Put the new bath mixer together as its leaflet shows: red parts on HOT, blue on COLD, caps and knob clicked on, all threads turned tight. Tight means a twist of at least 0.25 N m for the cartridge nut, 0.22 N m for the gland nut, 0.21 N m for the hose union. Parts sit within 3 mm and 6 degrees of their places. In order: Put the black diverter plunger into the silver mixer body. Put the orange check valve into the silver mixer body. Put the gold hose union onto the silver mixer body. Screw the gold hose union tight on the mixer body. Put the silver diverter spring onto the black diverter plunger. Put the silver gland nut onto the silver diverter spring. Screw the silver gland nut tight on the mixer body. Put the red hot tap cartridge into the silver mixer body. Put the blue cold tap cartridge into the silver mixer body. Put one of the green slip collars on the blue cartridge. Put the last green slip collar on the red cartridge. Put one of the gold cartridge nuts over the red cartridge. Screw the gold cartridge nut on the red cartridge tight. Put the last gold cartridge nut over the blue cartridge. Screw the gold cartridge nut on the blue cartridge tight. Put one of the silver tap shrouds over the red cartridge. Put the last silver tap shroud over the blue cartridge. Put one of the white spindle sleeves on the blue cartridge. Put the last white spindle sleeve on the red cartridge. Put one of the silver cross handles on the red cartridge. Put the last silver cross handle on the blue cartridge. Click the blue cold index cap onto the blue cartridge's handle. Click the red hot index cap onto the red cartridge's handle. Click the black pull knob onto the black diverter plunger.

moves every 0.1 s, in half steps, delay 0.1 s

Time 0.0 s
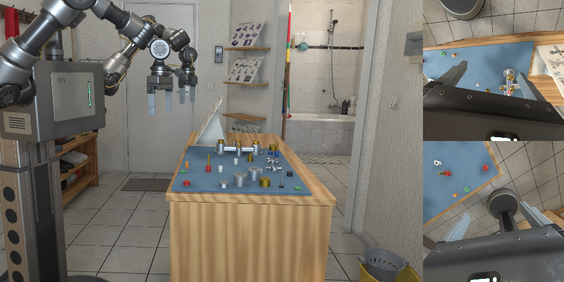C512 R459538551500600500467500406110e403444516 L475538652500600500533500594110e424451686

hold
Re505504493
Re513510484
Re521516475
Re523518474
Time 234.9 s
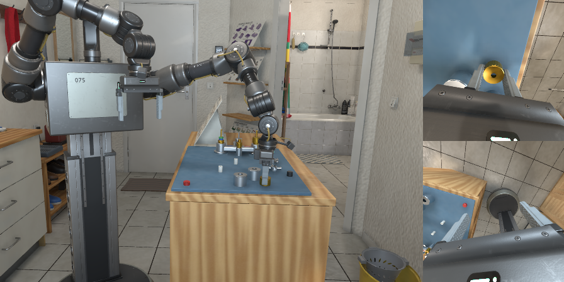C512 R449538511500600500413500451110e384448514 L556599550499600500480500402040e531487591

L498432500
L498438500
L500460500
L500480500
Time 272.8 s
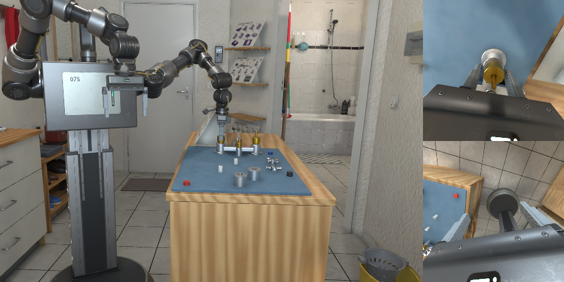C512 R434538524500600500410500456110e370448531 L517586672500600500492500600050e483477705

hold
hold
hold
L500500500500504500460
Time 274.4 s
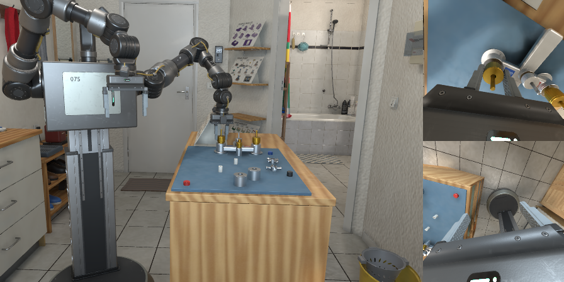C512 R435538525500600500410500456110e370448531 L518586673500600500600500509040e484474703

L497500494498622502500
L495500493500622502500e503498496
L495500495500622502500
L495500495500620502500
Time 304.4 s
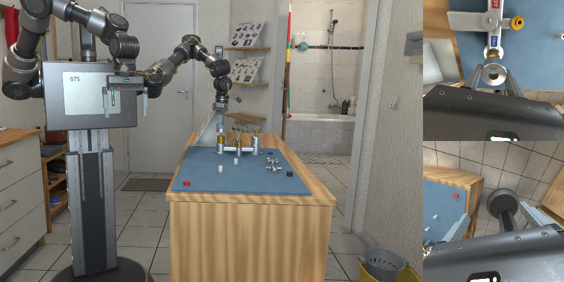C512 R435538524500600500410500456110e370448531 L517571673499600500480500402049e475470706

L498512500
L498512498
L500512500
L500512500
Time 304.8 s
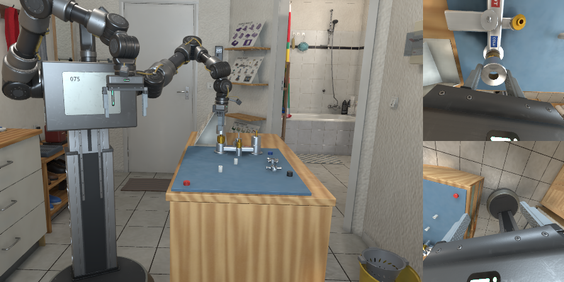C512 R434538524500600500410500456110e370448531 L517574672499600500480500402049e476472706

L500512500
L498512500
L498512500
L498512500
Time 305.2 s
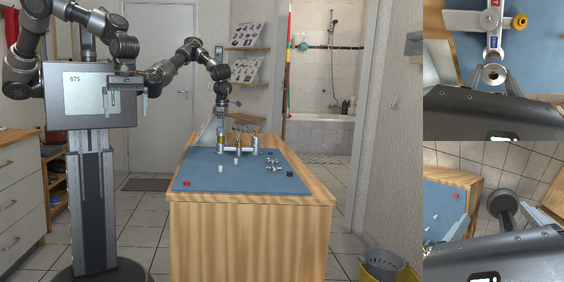C512 R435538524500600500410500456110e370448531 L517576672499600500480500402049e478473706

L500512500
L498512500
L498512500
L498512500
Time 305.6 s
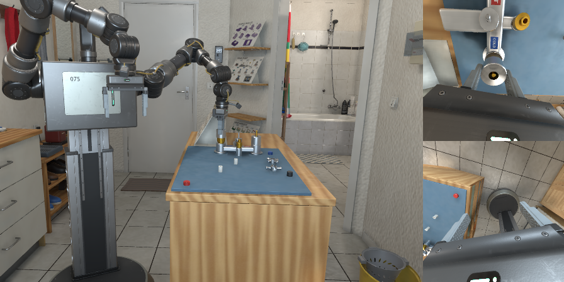C512 R435538524500600500410500456110e370448531 L517579673499600500480500402049e479475707

L498512500
L498512500
L498512500
L498512500
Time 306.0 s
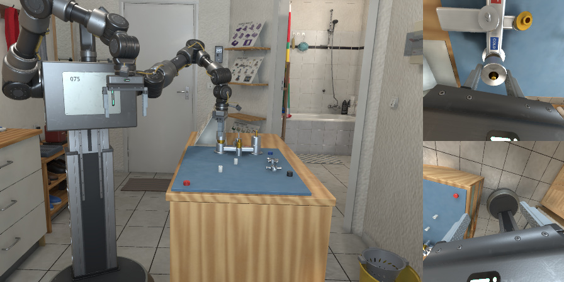C512 R435538524500600500410500456110e370448531 L517581673500600500480500402049e480476707

L498512500
L498512500
L498512500
L498512500
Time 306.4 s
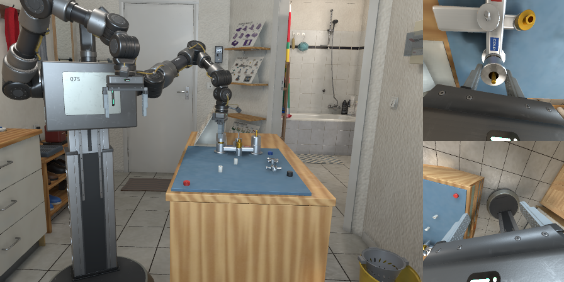C512 R435538524500600500410500456110e370448531 L517584673499600500480500402049e481478707

L498512500
L498512500e503514504
hold
hold
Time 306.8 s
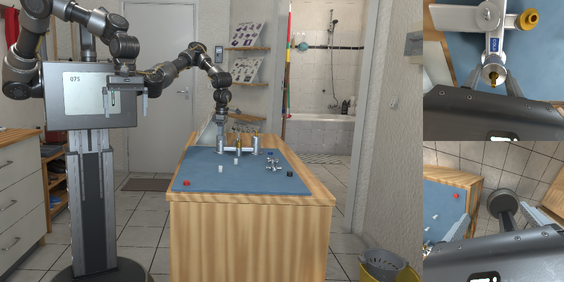C512 R435538524500600500410500456110e370448531 L517586673499600500480500402049e482479707

hold
L500500500
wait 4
L500500500500500500511
hold
hold
hold
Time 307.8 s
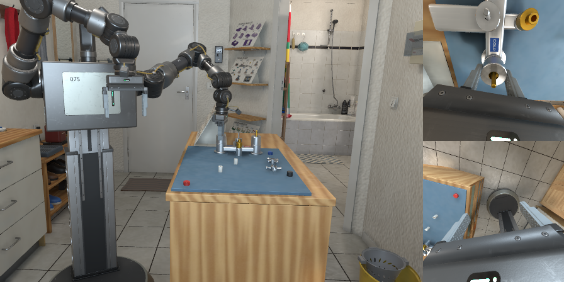C512 R434538524500600500410500456110e370448531 L517586673499600500480500402052e482480707

hold
hold
L498494500
L498480500
L498460498500500500477
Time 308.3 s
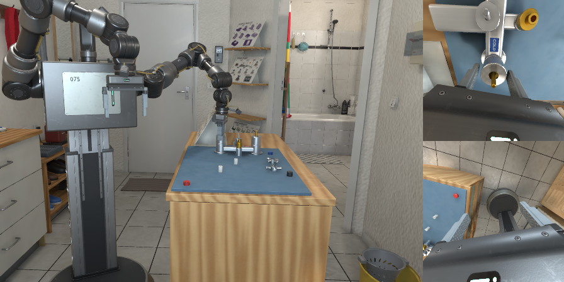C512 R435538524500600500410500456110e370448531 L517585673499600500480500402060e482480707

L499438494
L499430474
L498438435
L497464399
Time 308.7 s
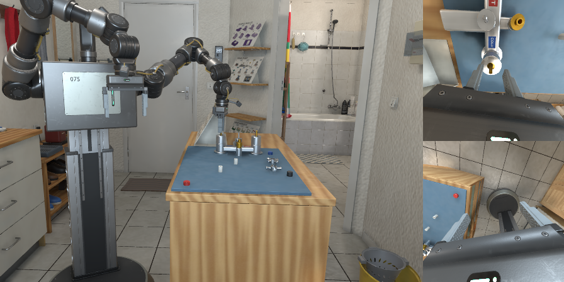C512 R435538525500600500410500456110e370448531 L517576671500600500480500402043e478474706

L498490375
L498510373
L498522373
L498526375
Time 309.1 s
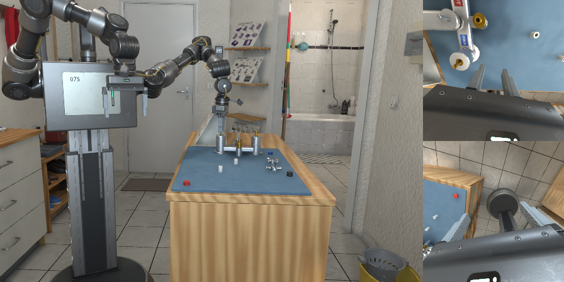C512 R435538524500600500410500456110e370448531 L517572647499600500480500402037e490472697

L498528375
L498528379e598560412
L496528389e588570415
L497526397500502500500e579584418
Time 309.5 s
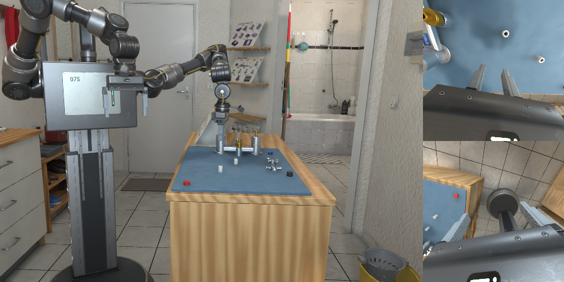C512 R435538525500600500410500456110e370448531 L516577625499600500480500402037e510482682

L497520413e564582430
L499516431498500498500e541544435
L499512443e522490436
L499512443e514454427
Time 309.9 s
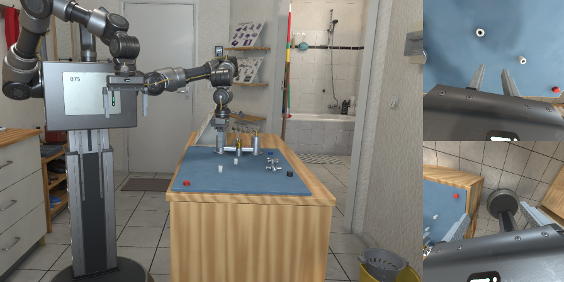C512 R435538524500600500410500456110e370448531 L516582609499600500479500402037e522495668

L498512437e509440414
L498518421
L497524415
L497532427
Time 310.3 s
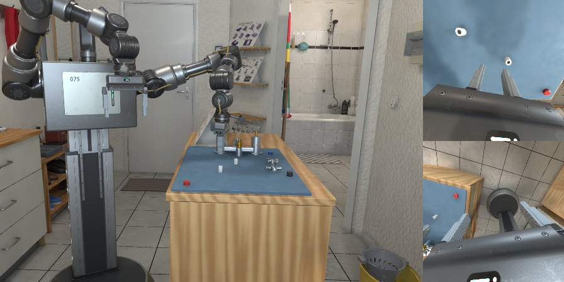C512 R434538525500600500410500456110e370448531 L515585597500600501479501402037e525486652

L498534451
L499526478
L499516492
hold
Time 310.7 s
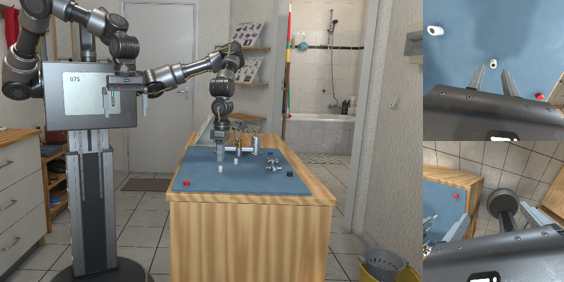C512 R435538524500600500410500456110e370448531 L515590588500600500479500402037e526484636

L500502500
hold
hold
hold
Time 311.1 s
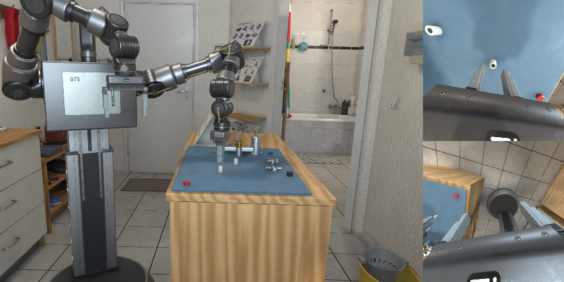C512 R434538524500600500410500456110e370448531 L515591588500600500479500402037e526485636

L500508500
L500520500
L500534500
L500540500
L502538500
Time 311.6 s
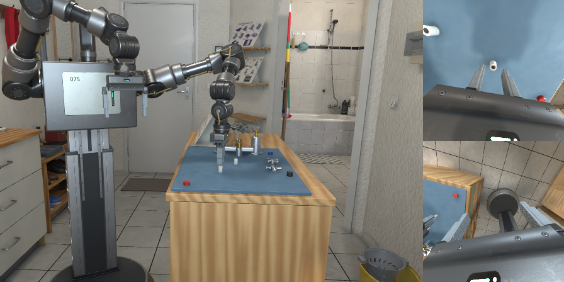C512 R434538524500600500410500456110e370448531 L515594588500600500479500402037e527486635

L500530500
L500518502
L498510500
hold
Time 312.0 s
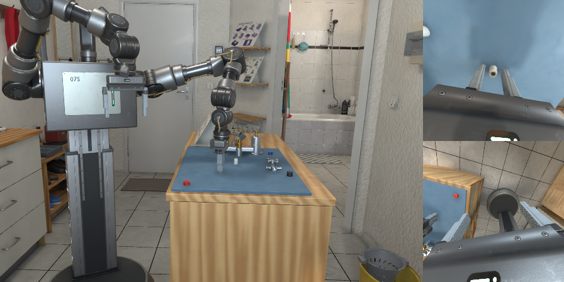C512 R435538524500600500410500456110e370448531 L515600588500600500479500402037e528489632

L500502500
hold
L500500500500500500463
hold
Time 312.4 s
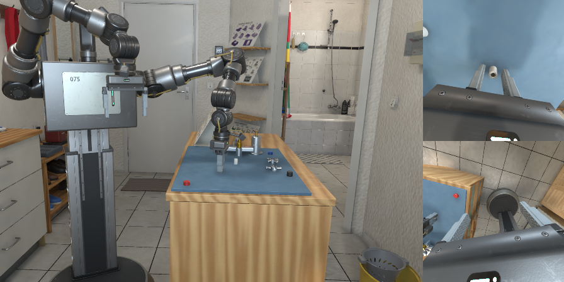C512 R435538524500600500410500456110e370448531 L515601588500600500479500402037e528490632

hold
hold
hold
hold
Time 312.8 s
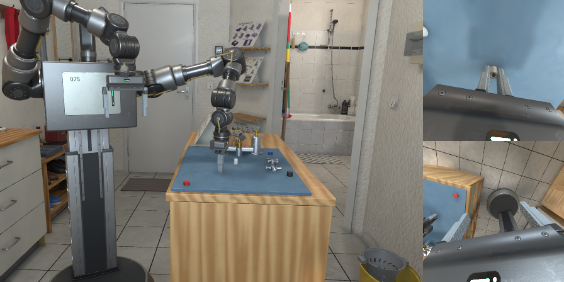C512 R435538524500600500410500456110e370448531 L515601588500600500479500402016e528490632

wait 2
L500486502
L499470508
L499454524
L501446542
L502450563
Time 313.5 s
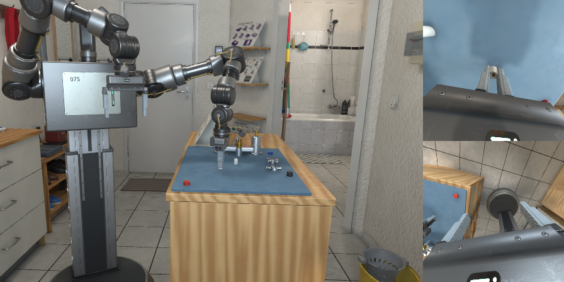C512 R435538524500600500410500456110e370448531 L515597590500600500479500402016e527488636

L502460577e491540618
L502470581e489560618
L501476571e485550599
L502478561e478512572
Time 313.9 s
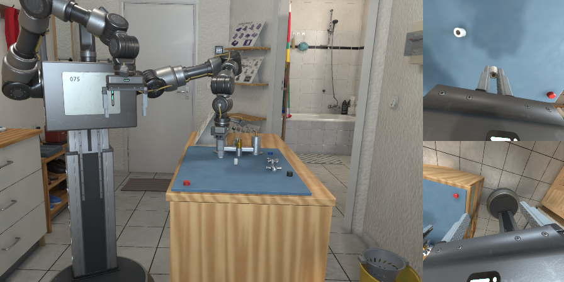C512 R434538524500600500410500456110e370448531 L516588603500600499479499402016e525494658

L501478557e471474551
L500476563e462452556
L499468583502500500500
L501462601
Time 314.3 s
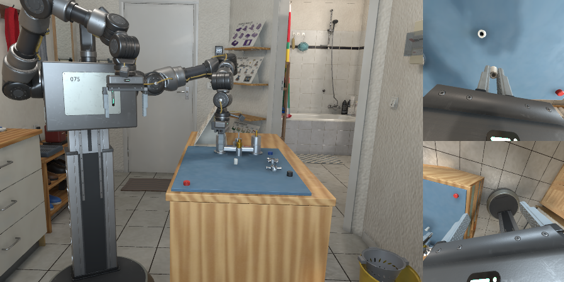C512 R435538524500600500410500456110e370448531 L516584614500600500479500402016e520492670

L503456615
L501456617
L501454615
L501456615
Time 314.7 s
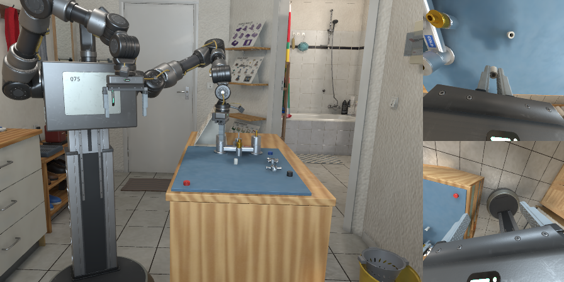C512 R435538525500600500410500456110e370448531 L517577634500600500479500402016e504474684

L503456615
L503458613
L503460603
L500466591
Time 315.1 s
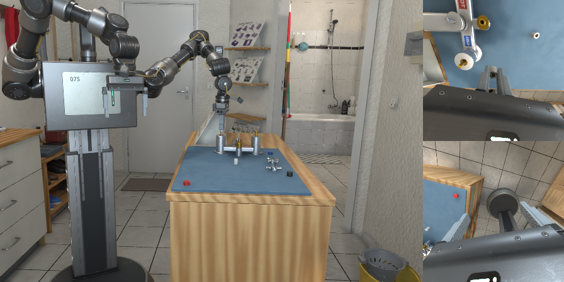C512 R435538524500600500410500456110e370448531 L517569655500600500479500402016e485465696

L501480573
L503494557
L503510537
L501516520
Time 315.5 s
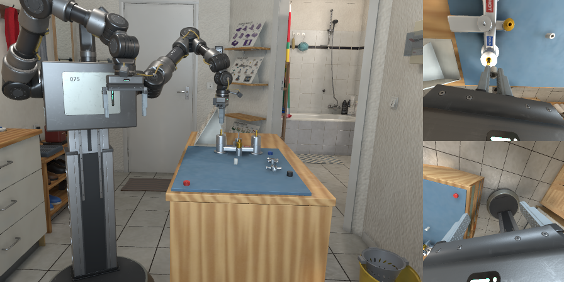C512 R434538524500600500410500456110e370448531 L518564670500600500479500402016e474462701

L499516508
L500510502
L498506500
hold
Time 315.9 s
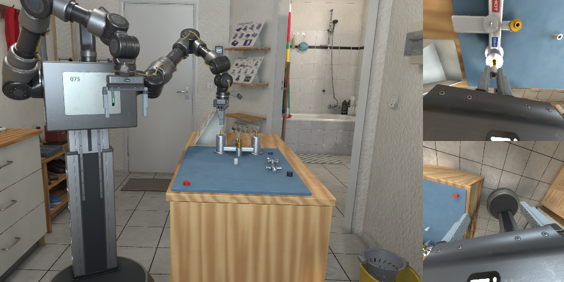C512 R435538525500600500410500456110e370448531 L518567673500600500479500402016e474464702

L500502500
hold
hold
hold
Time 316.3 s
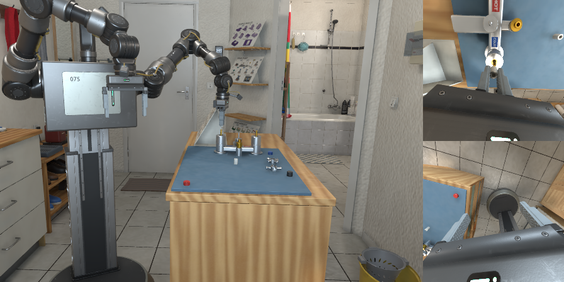C512 R435538524500600500410500456110e370448531 L518568673500600500479500402016e474464702

L498500498
L499502496
L499506496
L501510496
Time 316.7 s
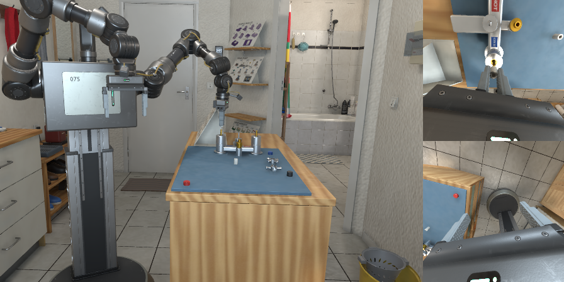C512 R434538524500600500410500456110e370448531 L518568672500600500479500402016e475464702

L500512498
L498512500
L498512500
L498512500
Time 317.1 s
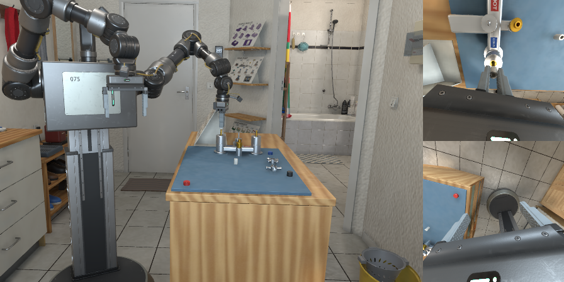C512 R435538524500600500410500456110e370448531 L518570672500600500479500402016e476466702

L500514500
L500514500
L500514500
L500512500
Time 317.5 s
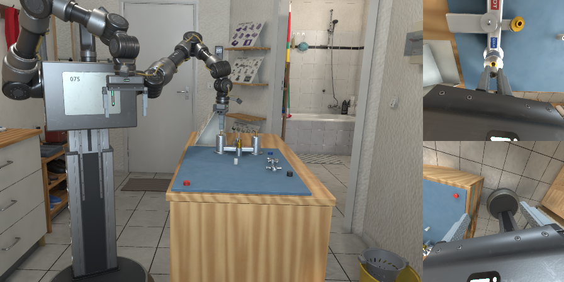C512 R434538524500600500410500456110e370448531 L518572672500600500479500402016e477467703

L500512500
L500512500
L500512500
L500512500
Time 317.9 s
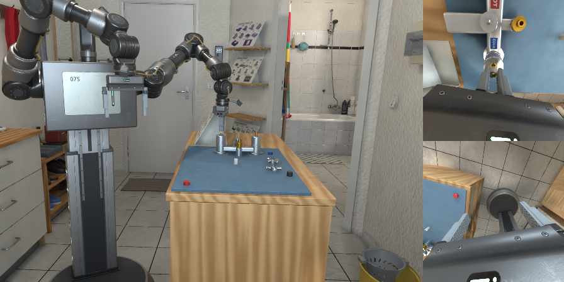C512 R434538524500600500410500456110e370448531 L518575672500600500479500402016e478469703

L500514500
L500514500
L500512500
L500512500
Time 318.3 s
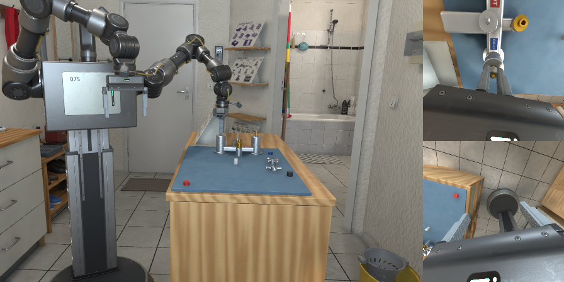C512 R434538524500600500410500456110e370448531 L518577672500600500479500402016e480470703

L500512500
L500512500
hold
hold
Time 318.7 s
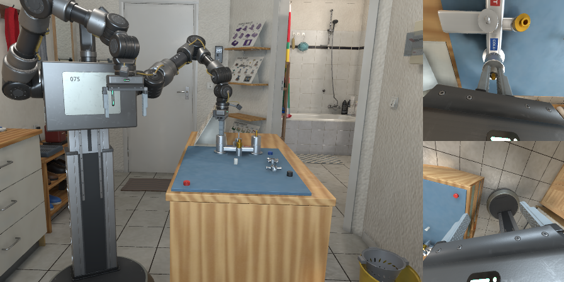C512 R435538524500600500410500456110e370448531 L518580672500600500479500402016e481472704

hold
hold
L500500500
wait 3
L500500500500500500511
hold
hold
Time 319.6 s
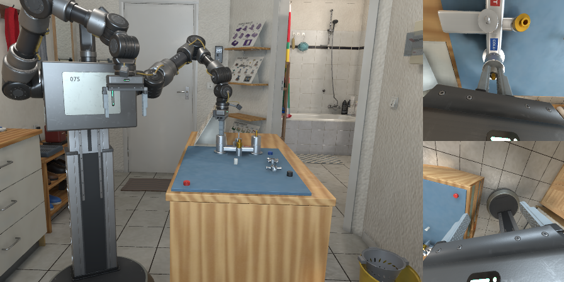C512 R434538524500600500410500456110e370448531 L518580672500600500479500402015e481472704

hold
L500496500
L500486500
L498470498500500500510
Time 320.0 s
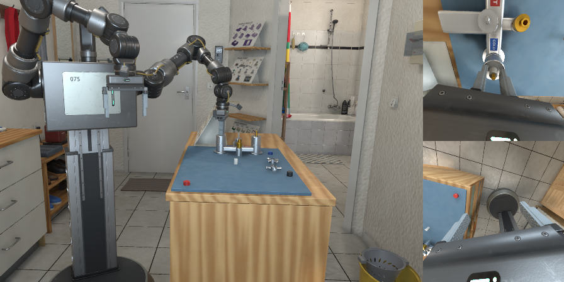C512 R435538524500600500410500456110e370448531 L518579672500600500479500402026e481472704

L499448494
L502438482
L515458449
L525490415
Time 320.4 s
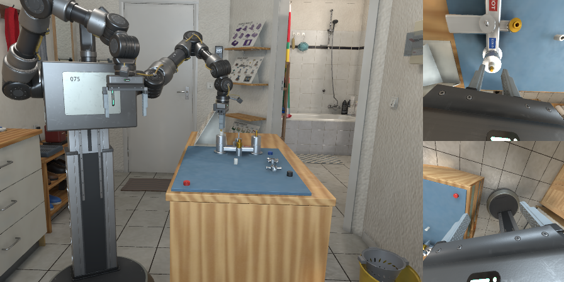C512 R434538525500600500410500456110e370448531 L518570670500600500479500402036e477466702

L532522393
L535536390
L534542392
L532542391
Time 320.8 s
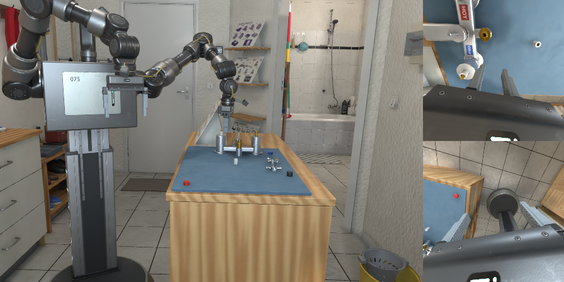C512 R435538524500600500410500456110e370448531 L524574651499600500479500402036e491469694

L530542393
L530542395
L527542399
L525540415
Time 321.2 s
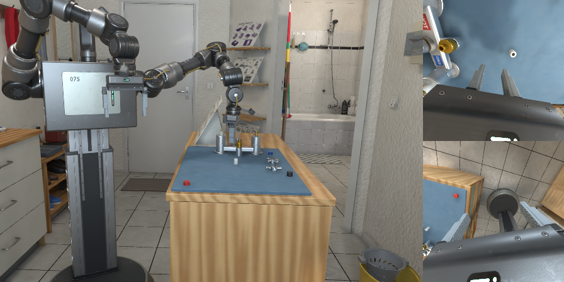C512 R434538524500600500410500456110e370448531 L530582631499600500479500402036e509480682

L518540436
L511538459
L505530480
L501520492
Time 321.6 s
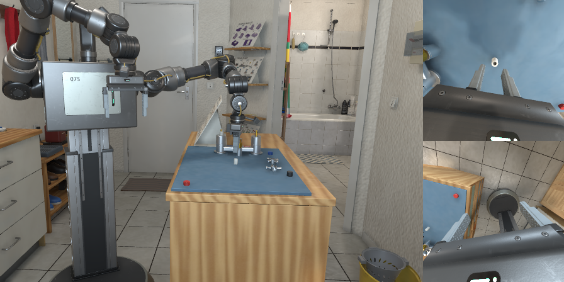C512 R435538524500600500410500456110e370448531 L533589620499600500479500402036e519494674

hold
hold
L500500500
hold
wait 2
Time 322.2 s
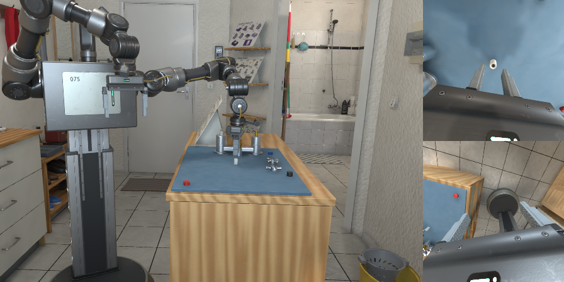C512 R435538524500600500410500456110e370448531 L533591619500600500479500402036e520497673

L500508500
L500518502
L500532502
L500540502
L500540500
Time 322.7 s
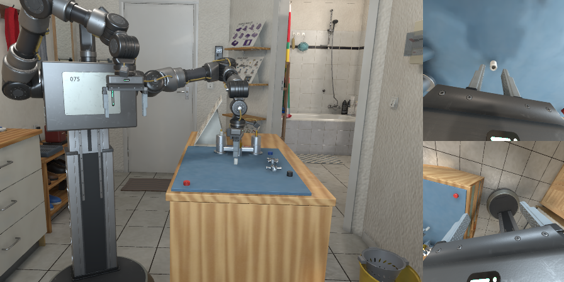C512 R434538524500600500410500456110e370448531 L533594619500600500479500402036e521499673

L498530500
L498520500
L498510500
L500504500
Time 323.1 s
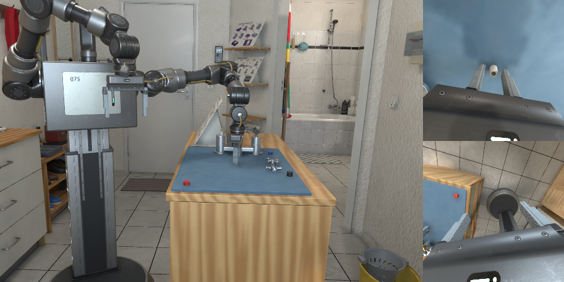C512 R435538524500600500410500456110e370448531 L533600619499600500479500402036e522503672

hold
hold
L500500500500500500464
hold
hold
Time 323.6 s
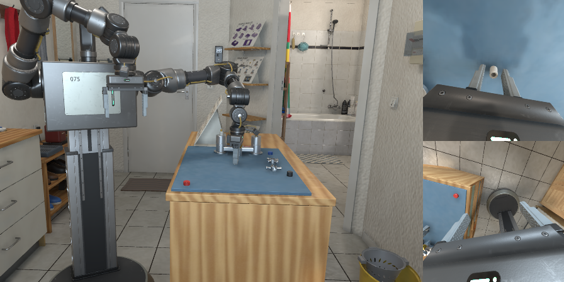C512 R435538524500600500410500456110e370448531 L533601619500600500479500402036e522503672

hold
hold
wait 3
L500484502
L501468504
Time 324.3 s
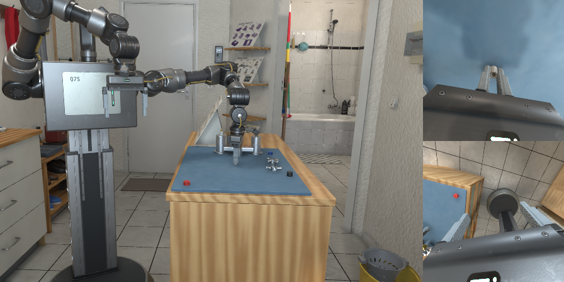C512 R435538524500600500410500456110e370448531 L533601619499600500479500402015e522503672

L510450517
L518442535
L532438561e464424528
L544440580
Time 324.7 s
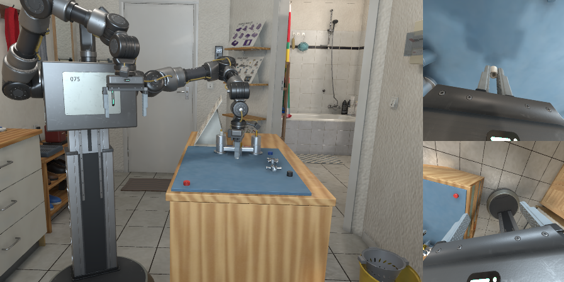C512 R435538524500600500410500456110e370448531 L535593622500600500479500402015e519495674

L550442593
L552442598
L552442598
L552440596
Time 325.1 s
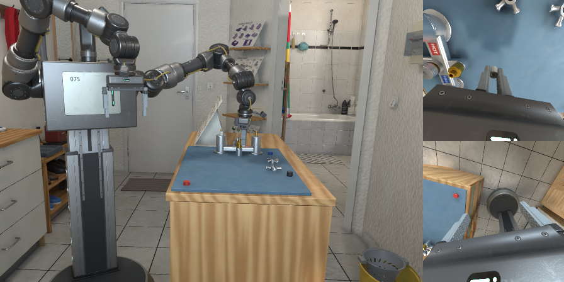C512 R435538525500600500410500456110e370448531 L544582639499600500479500402015e511481680

L552442596
L552442594
L547448587
L542454578
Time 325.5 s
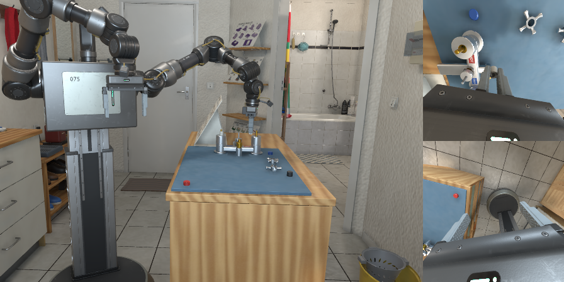C512 R434538524500600500410500456110e370448531 L554571656499600500479499402015e505473683

L534468563
L528482550
L518502533
L512514520
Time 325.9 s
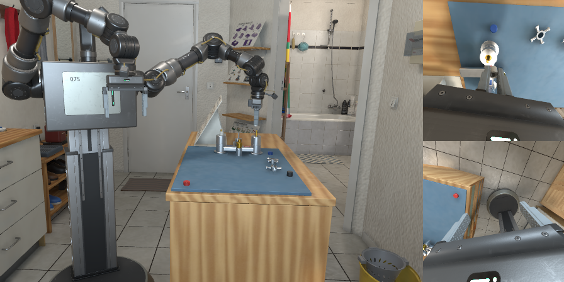C512 R434538524500600500410500456110e370448531 L561565669499600500479500402015e504470682

L505516509
L501512504
L500506500
hold
